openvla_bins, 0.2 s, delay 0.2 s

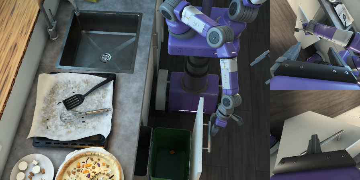R 394 218 1633, -24 76 61, -20 58 -79, 0. L 565 -78 1447, -65 57 50, -61 -79 10, 94. Camera 2164, -7 -50 -86

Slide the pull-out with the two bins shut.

92 126 133 129 121 132 1 128 128 128 128 128 128 255
